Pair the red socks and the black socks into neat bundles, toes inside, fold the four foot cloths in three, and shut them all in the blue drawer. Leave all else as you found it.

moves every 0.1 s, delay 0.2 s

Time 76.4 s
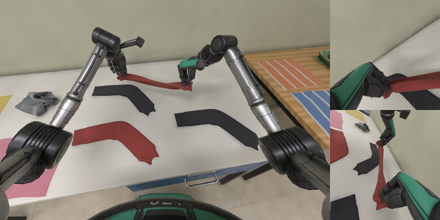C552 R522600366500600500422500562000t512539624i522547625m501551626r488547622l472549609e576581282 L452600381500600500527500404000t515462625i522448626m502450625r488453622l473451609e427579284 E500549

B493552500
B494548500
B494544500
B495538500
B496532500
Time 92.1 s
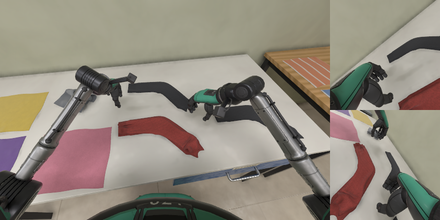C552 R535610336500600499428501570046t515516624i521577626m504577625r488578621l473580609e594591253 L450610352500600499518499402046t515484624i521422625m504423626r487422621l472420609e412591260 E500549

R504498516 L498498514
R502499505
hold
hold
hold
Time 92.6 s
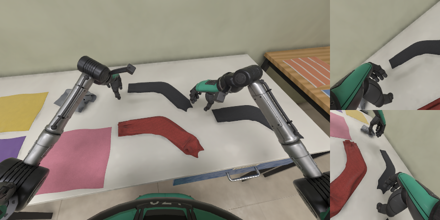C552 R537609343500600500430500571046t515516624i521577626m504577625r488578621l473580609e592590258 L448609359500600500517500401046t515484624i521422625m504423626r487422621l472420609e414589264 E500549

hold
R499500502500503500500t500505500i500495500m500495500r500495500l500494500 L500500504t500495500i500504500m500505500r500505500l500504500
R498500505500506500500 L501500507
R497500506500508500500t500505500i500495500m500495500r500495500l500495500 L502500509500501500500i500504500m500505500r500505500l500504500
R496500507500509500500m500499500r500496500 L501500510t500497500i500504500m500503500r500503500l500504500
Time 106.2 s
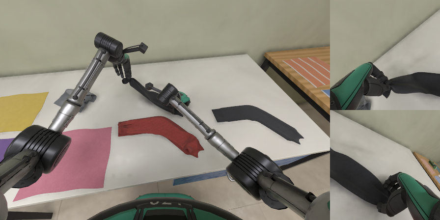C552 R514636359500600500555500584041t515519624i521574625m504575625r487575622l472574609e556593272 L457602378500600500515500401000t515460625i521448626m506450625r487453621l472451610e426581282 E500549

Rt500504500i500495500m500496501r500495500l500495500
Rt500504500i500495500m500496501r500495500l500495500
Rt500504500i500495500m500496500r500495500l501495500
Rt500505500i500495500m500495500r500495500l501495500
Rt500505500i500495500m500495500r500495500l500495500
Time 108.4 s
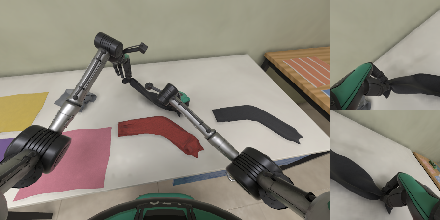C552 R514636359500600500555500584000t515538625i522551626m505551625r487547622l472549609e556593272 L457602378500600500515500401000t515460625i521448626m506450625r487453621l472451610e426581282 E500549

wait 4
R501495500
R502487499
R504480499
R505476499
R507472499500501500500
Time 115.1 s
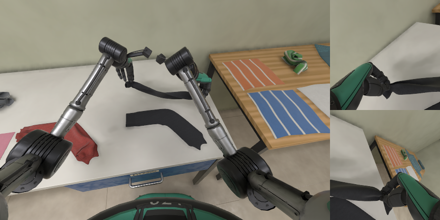C552 R533604349515598485570500572000t514539625i522551626m506551626r487547622l472549609e547593271 L462605373500600500516500401000t515460625i521448626m506450625r487453621l472451610e426584279 E500549

R511508489490498489500e487502492 L512506487
R509506490491498490500e491502494 L509505489
R507505492493498492500e493502495 L507505492
R504503496496499495500 L504502495500499500500
hold
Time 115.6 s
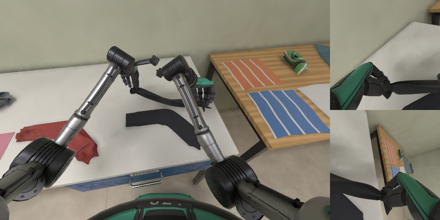C552 R539607343533589470567500574000t514539625i522551626m506551626r487547622l472549609e540594267 L467608367500600500517500401000t515460625i521448626m506450625r487453621l472451610e427587276 E500549

L500500500
hold
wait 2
R500503499 L500503499
R500507498e504502498 L499507498
R499510496e507503497 L499510497
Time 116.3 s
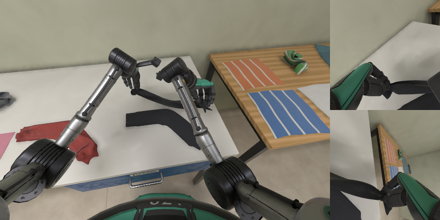C552 R539608343535588469567500574000t514539625i522551626m506551626r487547622l472549609e540594267 L468608366500600500518500402000t515460625i521448626m506450625r487453621l472451610e428588275 E500549

R499511495e507504496 L498511496
R498512494e506504494 L498513494
R497513492e505505493 L497513492
R496512490e504505491 L497512490
R496513487e503506489 L496513487
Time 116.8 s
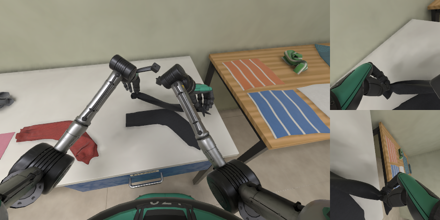C552 R538614340535588469567500574000t514539625i522551626m506551626r487547622l472549609e543596264 L467614364500600500518500402000t515460625i521448626m506450625r487453621l472451610e426590271 E500549

R496512486 L495512486
R495512485 L495512485
R495512484 L495512484
R495513484 L494513484
R494512484 L494512485
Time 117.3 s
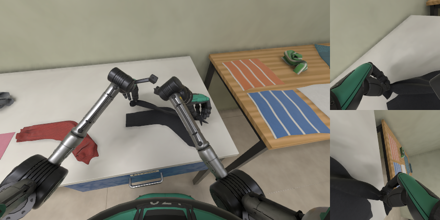C552 R536620333535588469567500574000t514539625i522551626m506551626r487547622l472549609e544600258 L465621357500600500518500402000t515460625i521448626m506450625r487453621l472451610e422593264 E500549

R495511484 L494512485
R495511485 L495511485
R495510486 L496511485
R496510487e504503491 L496511487
R497510488499501500500e504503493 L496511489
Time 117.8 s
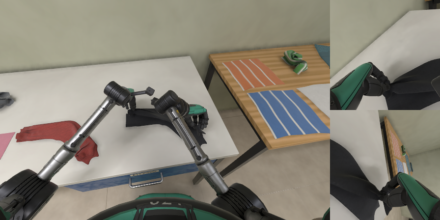C552 R533627325535588469567500574000t514539625i522551626m506551626r487547622l472549609e544602250 L462628348500600500518500402000t515459625i521448626m506450625r487453621l472451610e418595256 E500549

R497510490499502500500e502502494 L496510491
R497510492500502500500 L497510492
R498508493500502500500 L498508493
R498506495 L498508494
R499503497 L499504497
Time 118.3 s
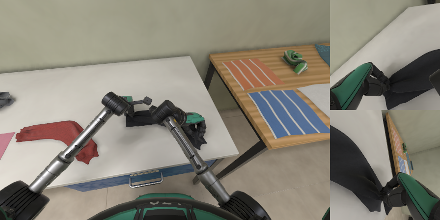C552 R532632320535588468568500573000t514539625i522551626m506552626r487547622l472549609e545603247 L460633344500600500518500402000t515459625i521448626m506450625r487453621l472451610e415596250 E500549

hold
R500500500
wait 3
Rt506541477i497476488l500501500 Lt505459478i498523489m499510495r500499500
Rt504527487i498489495m499499497r499509501l498508502 Lt502478491i499507497m498495500r499487504l496490502
Rt501496499i500512501m498519501r498525502l497523503 Lt500520502i501473503m498466504r498465505l495465501
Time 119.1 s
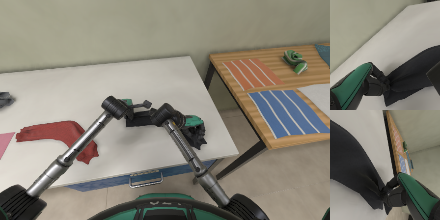C552 R531633319534588467569500572000t514539625i522551626m506552626r487547622l472549609e545603246 L460634343500600500517500402000t515459625i521447626m506450625r487453621l472451610e415596250 E500549

Rt501472500i500529500m499529500r498534501l500531501 Lt500550499i500453500m500447501r497451502l499452495
Rt501465500i500530499r501523499l501524499 Lt500557498i500456498r500460497
Rt500474500m500516499r503509498l502512498 Lt500535496i499472495r503478496
Rt500491499r502506498l502508498 Li500489497m500492498r503488496l503491495
Ri500501500m500503500
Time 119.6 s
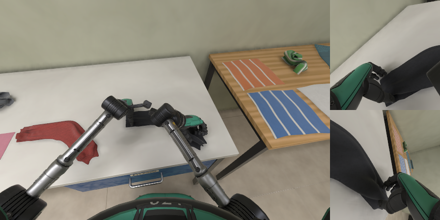C552 R531633319534588467569500572053t515513625i521581626m504580626r486580623l471581611e545603246 L460634343500600500518500402092t515506625i521401626m504399627r485401624l470402606e415596250 E500549

Lm500498499
Lr500499500
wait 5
L500500499
R501500499
hold
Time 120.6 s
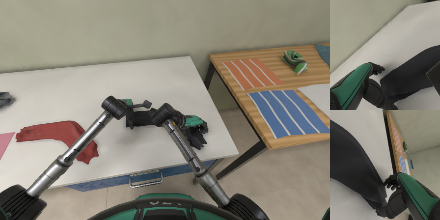C552 R531633319534588467569500572061t515509624i521584626m504585626r487585621l472587609e545603246 L460634343500600500518500402096t515512623i521394624m504394625r488393622l472395602e415596250 E500549

R500501500 L500500500
L500501500
R500500500
hold
hold
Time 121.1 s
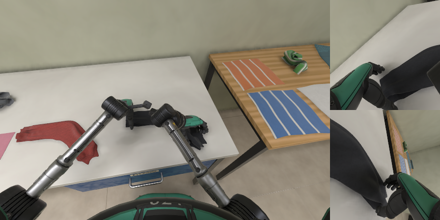C552 R531634319534588467569500572061t515509624i521584626m504585626r487585621l472587609e545603246 L460635343500600500518500402096t515512623i521394624m504394625r488393622l472395602e415596249 E500549

hold
R501500500 L500500499
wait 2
R500500499
hold
R500500500
hold
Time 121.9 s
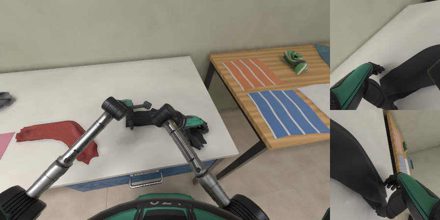C552 R532634318534588467569500572061t515509624i521584626m504585626r487585621l472587609e545603246 L460635342500600500518500402096t515512623i521394624m504394625r488393622l472395602e415596249 E500549

hold
L500500500
R500498500 L500498500
R500494500 L500494500
R500490500e495500498 L500490500
R500487500e490499497 L500487500
R500486500e489499496 L499486500
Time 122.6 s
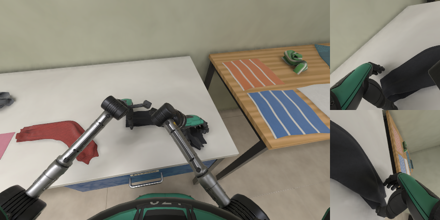C552 R532632319534588467569500572061t515509624i521584626m504585626r487585621l472587609e544603246 L460632342500600500518500402096t515512623i521394624m504394625r488393622l472395602e415596250 E500549

R501484501e490498498 L499485500
R502484501501498501500e497500498 L499485499500501500500
R503484501502494504500e509502499 L498485499500504500500
R505485502503490507500e521504499 L498486499500506500500
R508485505503487509500e528504500 L498485499500508500500
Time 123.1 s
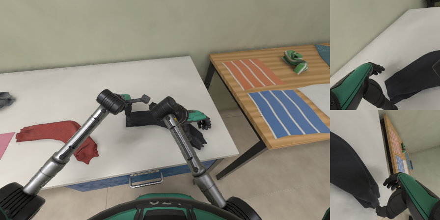C552 R532624319533589470566501575061t515509624i521584626m504585626r487585621l472587609e542603244 L459625342500600500515500401096t515512623i521394624m504394625r488393622l472395602e413595251 E500549

R512485508504485509500e529503499 L497486498500509500500
R515485511504484510500e526502496 L496486497500509500500
R518486514504484510500 L495487496500509500500
R521486516504484510500 L494487495500509500500
R524488518504484510500e526500500 L494489494500509500500
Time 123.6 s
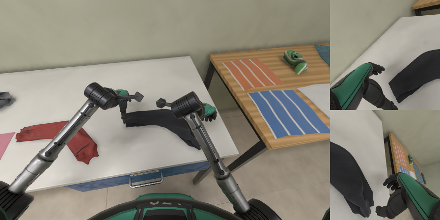C552 R539616326522596485541505591061t515509624i521584626m504585626r487585621l472587609e556605244 L457617341500600500498500400096t515512623i521394624m504394625r488393622l472395602e408592251 E500549

R526489520504485509500e537496505 L494490494500509500500
R527490521504486509500e538494507 L494491494500509500500
R527490522504487509500e529494504 L493491495500508500500
R526492521503488508500 L494494494500507500500
R524494520503489507500 L494494494500506499500
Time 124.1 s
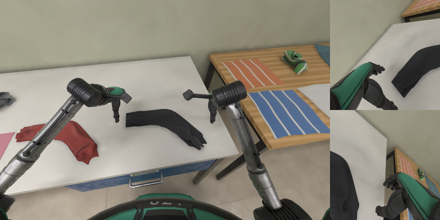C552 R551611336510599495517504599061t515509624i521584626m504585626r487585621l472587609e571603245 L454612338499600500483500401096t515512623i521394624m504394625r488393622l472395602e401588249 E500549

R522496517503491506500 L495496495500505499500
R520496515503493505500 L495497496499505500500
R514497511502495504500 L497498497
L499499499500501500500
R501500501
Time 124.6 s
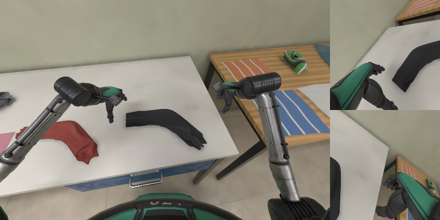C552 R561608344500600500501500600061t515509624i521584626m504585626r487585621l472587609e577600248 L452611335500600500474500403096t515512623i521394624m504394625r488393622l472395602e397585247 E500549

L499500500
R500500500
R497500496500498500500t500503500m500499499r500498500l500498500
R490501490500495500500t500508500i500498500m500498500
R483502483500492500500t500502500i500499500m500498500
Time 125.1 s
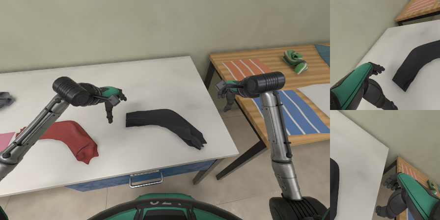C552 R561608344500600500498500600059t515510624i521584626m504584625r487584621l472586609e578600247 L452611335500600500475500403096t515512623i521394624m504394625r488393622l472395602e397585246 E500549

R479503479500489500500t500504500i500498500
R477505476500487500500t500497500i500499500
R475508475500486500500
R475511475499485500500
R475514476499483501500t500499500
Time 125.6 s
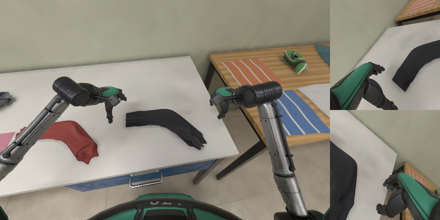C552 R550611333500600501479500598055t515512624i521582626m504582625r487583621l472585609e579602239 L452611335500600500475500403096t515512623i521394624m504394625r488393622l472395602e397585246 E500549

R476517478500483501500
R478518480500483501500
R480519483500484500500
R482520486500484500500
R485522488500486501500
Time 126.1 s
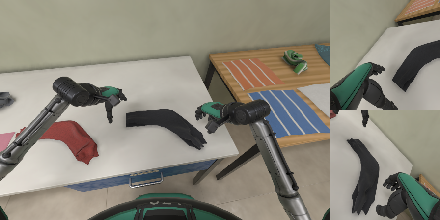C552 R537621322500600500449500586056t515511624i521582626m504582625r487583621l472585609e581601230 L452611335500600500475500403096t515512623i521394624m504394625r488393622l472395602e397585246 E500549

R488523491500488501500
R490523493500490500500
R493521495500491500500
R495515497500494500500
hold
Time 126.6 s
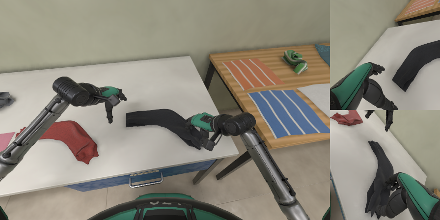C552 R532631318500600500433500575056t515511624i521582626m504582625r487583621l472585609e584600227 L452611335500600500475500403096t515512623i521394624m504394625r488393622l472395602e397585246 E500549

R500501500
hold
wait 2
R500502500
R500505500
R500507500
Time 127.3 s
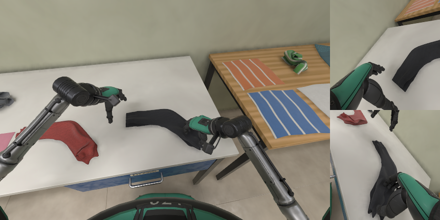C552 R532633318500600500432500573056t515511624i521582626m504582625r487583621l472585609e584600226 L452611335500600500475500403096t515512623i521394624m504394625r488393622l472395602e397585246 E500549

R500506499
R500504499
hold
R500502500499500500500i500501499
hold
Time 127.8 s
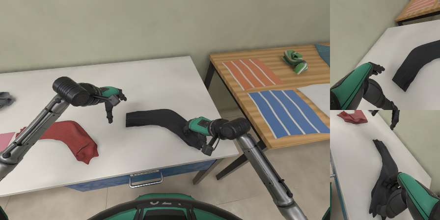C552 R532635318500600501432499573056t515511624i521582626m504582625r487583621l472585609e584600226 L452611335500600500475500403096t515512623i521394624m504394625r488393622l472395602e397585246 E500549

Rt500503500i500497500m500497500r500497500l500498500
R500502500t500505500i500495500m500495500r500495500l500495500
R499502501r500495500
R499502501t500505500i500495500m500495500r500495500l500496500
R499502501t500504500i500495500m500495500r500495500l500496500
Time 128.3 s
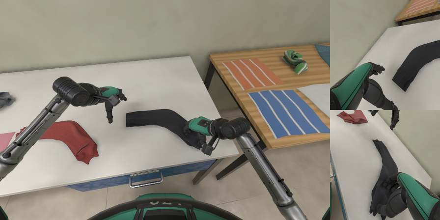C552 R531635318500600501432499573049t515515624i521579625m504579625r487578621l472581609e584600226 L452611335500600500475500403096t515512623i521394624m504394625r488393622l472395602e397585246 E500549

R499502501t500504500m500495500r500495500l500495500
R499502501t500504500i500496500m500495500r500495500l500495500
R499502501t500504500i500496500m500496500r500495500l500495500
R499502501t500504500i500496500m500496500r500495500l500495500
R499502501t500504500i500496500m500496500r500495500l500495500
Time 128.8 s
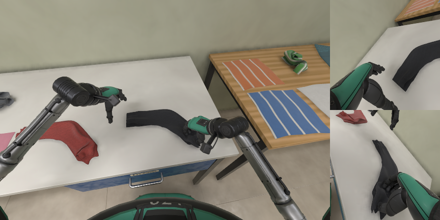C552 R530635319500600500432500573038t515520624i521573625m504572625r487571621l472573609e583600227 L452611335500600500475500403096t515512623i521394624m504394625r488393622l472395602e397585246 E500549

R499502501t500505500i500496500m500496500r500495500l500495500
R499502501t500505500i500496500m500496500r500495500l500495500
Rt500505500i500496500m500496500r500495500l500495500
R500502501t500505500i500496500m500496500r500495500l500494500
R499502501t500505500i500496500m500496500r500495500l500494500
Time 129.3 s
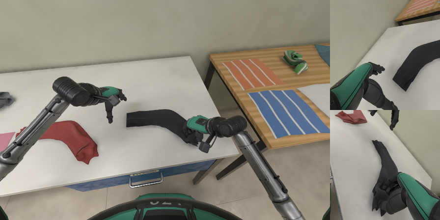C552 R530635320500600500432500573026t515526625i521568625m504567625r487562621l472565609e583601228 L452611335500600500475500403096t515512623i521394624m504394625r488393622l472395602e397585246 E500549

R499502501t500505500i500496500m500496500r500495500l500494500
R499502501t500506499i500496500m500496500r500495500l501494500
R499502501t500506499i500496500m500496500r500495500l501494500
R499502501t500505500i500495500m500496500r500495500l500494500
R500502501t500504500i500495500m500496500r500495500l500494500
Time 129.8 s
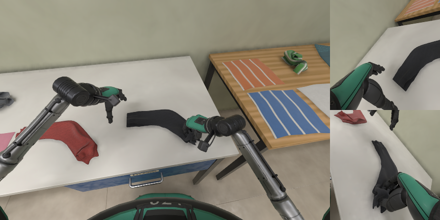C552 R529635320500600500432500573014t515533624i521563625m504561625r487555622l473555609e582601229 L452611335500600500475500403096t515512623i521394624m504394625r488393622l472395602e397585246 E500549

R500502501t500505500i500495500m500495500r500495500l500495500
Rt500506500i500494500m500495500r500495500
Rt500506500i500494500m500495500
Rt499506499i500493499m500494499
Rt499503499i500491499m500493499
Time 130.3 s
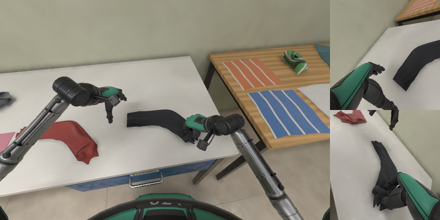C552 R528635321500600500432500573006t516536626i521557626m504556626r487547622l472549610e582601230 L452611335500600500475500403096t515512623i521394624m504394625r488393622l472395602e397585246 E500549

Ri500496499m500493499
Rt500515496i500493497m500496498
Rt502531489i499486494m501493496
Rt505543479i498479490m501490494
Rt505544476i497477489m501488493
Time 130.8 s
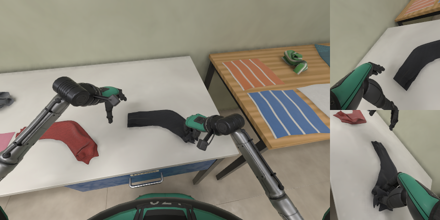C552 R529635321500600500432500573003t516537626i522554626m504554626r487547622l472549610e582601230 L452611335500600500475500403096t515512623i521394624m504394625r488393622l472395602e397585246 E500549

Rm501487493
hold
R499501500
R498498501500499500500
R497494503500498500500
R497490505500498500500
R496488506500498500500e495501510
